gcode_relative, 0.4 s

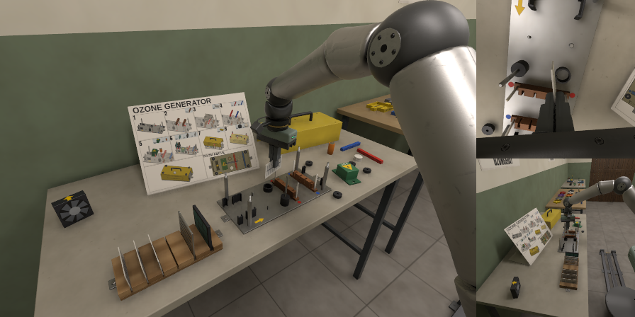R 622 -159 118, 0 1 -100, 96 27 0, 1. Base. Camera 137 275 511, 73 -46 -51, -53 -84 -1

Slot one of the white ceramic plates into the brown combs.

G91 G1 X11.3 Y-70.0 Z-30.8 A0.0 B0.0 C-14.1 S0.0
